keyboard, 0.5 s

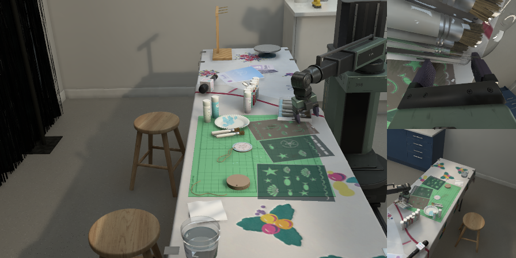R 467 783 1725, 23 97 13, 95 -25 20, 77. Base. Camera 1551, -2 43 90, 100 5 0

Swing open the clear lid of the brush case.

> r4 i1 q2 l4 x2
